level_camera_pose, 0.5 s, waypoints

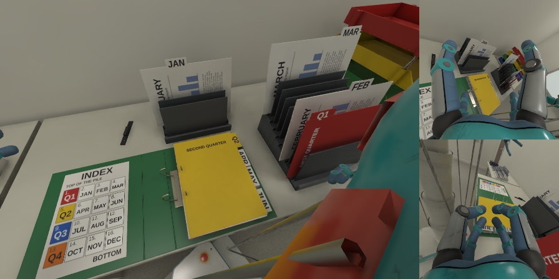R 248 295 119, -98 18 -12, -3 42 91, 19, tips 0 -16 123, 16 0 123, 0 16 123, -16 0 123. L -310 140 154, 52 18 84, 9 -98 16, 126, tips 0 73 123, 73 0 123, 0 -73 123, -73 0 123. Base. Head -40 52. Camera 1215, 0 79 62, 100 0 0
R562574280402518488497542591019t500500500i500500500m500500500r500500500 L423535288552518584509402516126t500500500i500500500m500500500r500500500 B500500500 E500500

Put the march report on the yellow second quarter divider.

R582542307418544464466512593020r500500499
